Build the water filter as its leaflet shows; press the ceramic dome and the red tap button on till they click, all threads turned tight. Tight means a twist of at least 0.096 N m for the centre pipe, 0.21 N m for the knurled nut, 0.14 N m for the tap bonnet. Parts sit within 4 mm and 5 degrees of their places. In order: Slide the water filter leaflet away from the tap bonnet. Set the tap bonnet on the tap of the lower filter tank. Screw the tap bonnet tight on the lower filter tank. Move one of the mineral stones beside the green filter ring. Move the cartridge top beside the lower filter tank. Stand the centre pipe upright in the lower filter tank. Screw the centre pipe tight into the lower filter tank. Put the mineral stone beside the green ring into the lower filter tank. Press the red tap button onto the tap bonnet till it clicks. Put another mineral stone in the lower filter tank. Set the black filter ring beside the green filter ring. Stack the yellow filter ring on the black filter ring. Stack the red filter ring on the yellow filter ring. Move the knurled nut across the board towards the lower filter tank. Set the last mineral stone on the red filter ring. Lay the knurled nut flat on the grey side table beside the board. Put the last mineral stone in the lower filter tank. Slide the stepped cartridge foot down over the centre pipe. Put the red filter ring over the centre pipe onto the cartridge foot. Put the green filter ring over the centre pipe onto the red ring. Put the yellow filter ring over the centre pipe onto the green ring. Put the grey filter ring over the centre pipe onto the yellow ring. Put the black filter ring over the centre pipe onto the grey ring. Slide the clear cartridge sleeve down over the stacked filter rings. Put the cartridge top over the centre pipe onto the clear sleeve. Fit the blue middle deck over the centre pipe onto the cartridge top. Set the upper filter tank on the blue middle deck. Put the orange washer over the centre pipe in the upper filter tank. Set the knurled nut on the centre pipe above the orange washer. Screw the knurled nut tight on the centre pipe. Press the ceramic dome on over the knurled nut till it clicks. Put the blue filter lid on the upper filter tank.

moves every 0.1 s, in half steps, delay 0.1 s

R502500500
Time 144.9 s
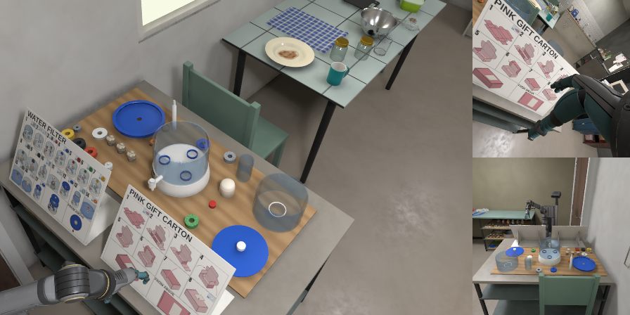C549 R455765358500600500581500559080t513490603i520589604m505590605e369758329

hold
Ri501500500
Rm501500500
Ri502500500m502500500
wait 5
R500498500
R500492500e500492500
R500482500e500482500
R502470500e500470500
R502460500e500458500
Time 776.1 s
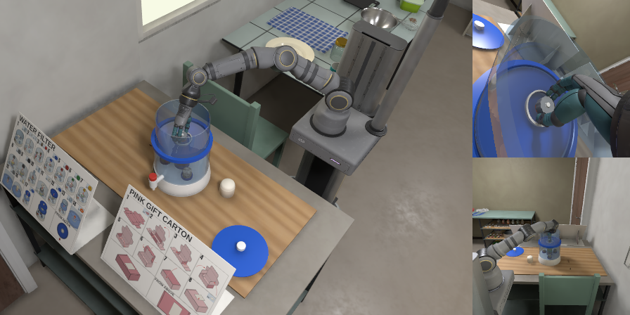C549 R478778507500600500455500411039t513513605i520565605m505565605e561723557

R500498500
hold
Rt500503500i500497500m500498500
Rt500505500i500495500m500495500
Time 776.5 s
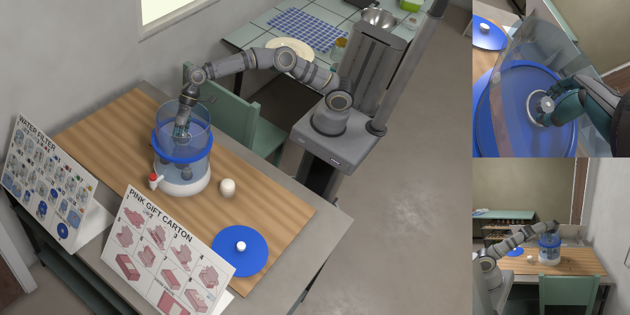C549 R478778507500600500457500410039t513513605i520565605m505565605e561724557

Rt500505500i500495500
Rt500505500i500495500m500495500
Rt500504500i500495500m500495500
Rt500499500i500495500m500495500
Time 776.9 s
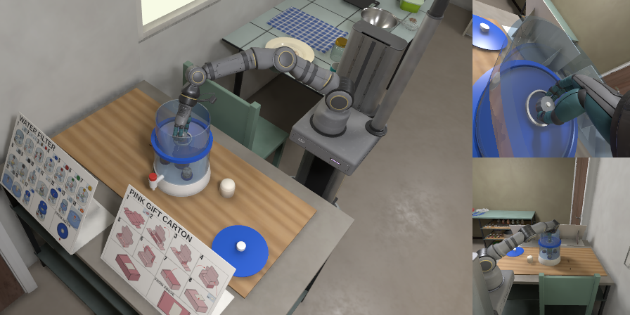C549 R478778507500600500457500410029t513518605i520559605m505560605e561724557

Ri500499500m500495500
Rt500505499i500498499m500499499
Rt501513498i499496499m500498499
Rt501517496i499493498m500496498
R500500500500506500500m500495498
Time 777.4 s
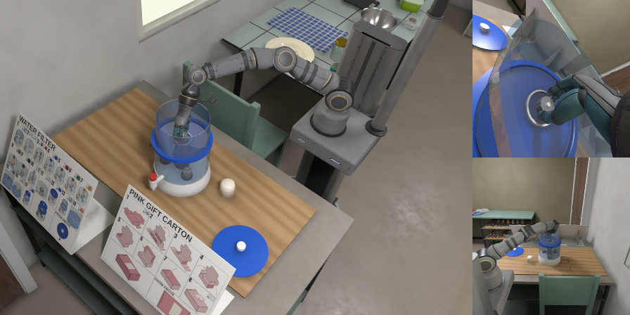C549 R478778507500600500457500410026t513519605i520558605m505558605e561724557

R500500498500528500500t501515496i499492498m500493498
R500500498502558500500
R500500498502592500500t502516496i499492498
R500502498502620500500
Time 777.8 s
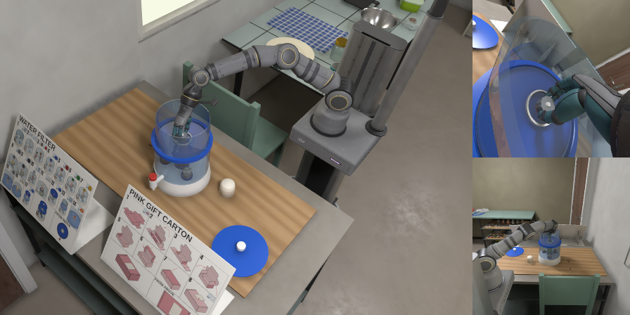C549 R478778507500600500443500418025t512520604i520557605m506557605e563720557

R500504500500636500500t503517496i499492498
R500502502500644500500
R498500502498646502500
R498498502500648504500e532510361
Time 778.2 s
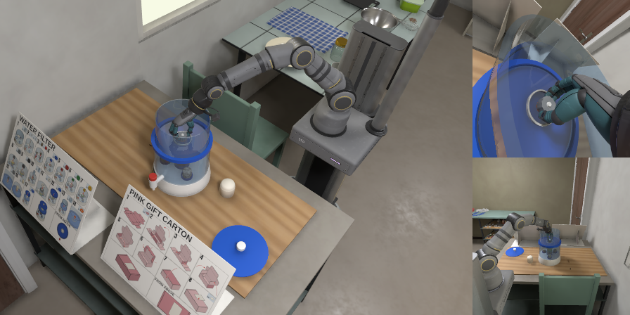C549 R479778507502600500403502475024t512520604i520557605m506557605e571707544

R498498502502648504500
R498498500504646504500
R500498500504630504500
R500498498504606504500
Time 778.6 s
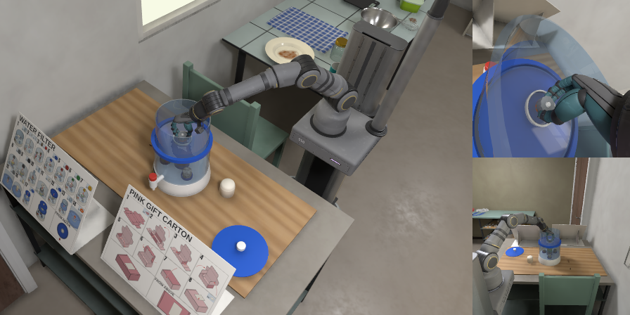C549 R478778508501600499413502550025t513519605i520557605m506557605e574711525

R502500498504570502500
hold
hold
hold
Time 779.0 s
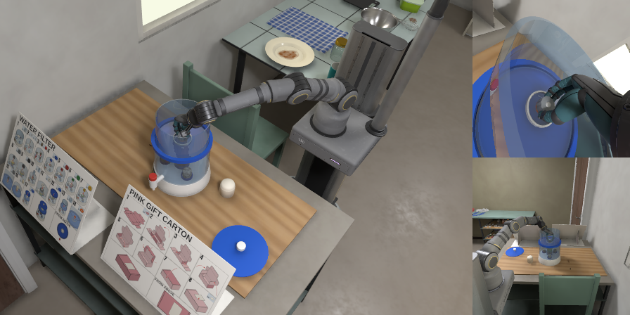C549 R478778507500600500438500579025t512520605i520557605m506557605e569723519

R500500500
R500500500500500500500
Rt504517495m499493497
hold
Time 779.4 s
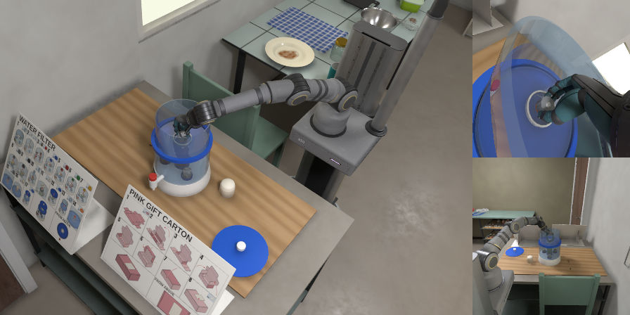C549 R478778507500600500439500579025t512520605i520557605m506557605e569724518

hold
R500500500500498500500t502513497i499494498m500495498
Rt500504500i500498500m500498500
Rt500499500i500501500m500501500
